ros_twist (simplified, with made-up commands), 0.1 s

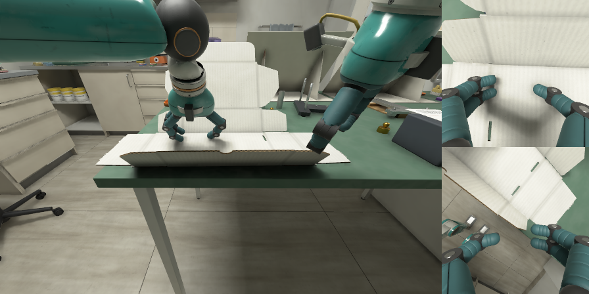R 413 -162 90, 25 1 -97, 68 -71 17, 45, tips 0 -32 129, 12 31 131, -12 31 130. L 561 64 13, 44 5 -90, 2 -100 -5, 58, tips 0 37 136, 12 -38 139, -12 -38 139. Base. Head 0 32. Camera 196 0 202, 85 0 -52, 0 -100 0

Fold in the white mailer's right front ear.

right_twist: {linear: {x: -0.031, y: -0.087, z: -0.028}, angular: {x: 0.30, y: 0.25, z: -1.13}}
right_gripper: {position: 0.045}
right_thumb: {thumb_x: 0.000, thumb_y: 0.000, thumb_z: 0.000}
right_index: {index_x: 0.000, index_y: 0.000, index_z: 0.000}
right_middle: {middle_x: 0.000, middle_y: 0.000, middle_z: 0.000}
left_twist: {linear: {x: 0.000, y: 0.000, z: 0.000}, angular: {x: 0.00, y: 0.00, z: 0.00}}
left_gripper: {position: 0.066}
left_thumb: {thumb_x: 0.000, thumb_y: 0.000, thumb_z: 0.000}
left_index: {index_x: 0.000, index_y: 0.000, index_z: 0.000}
left_middle: {middle_x: 0.000, middle_y: 0.000, middle_z: 0.000}
cmd_vel: {linear: {x: 0.000, y: 0.000}, angular: {z: 0.00}}
head: {pan: 0.00, tilt: 0.00}
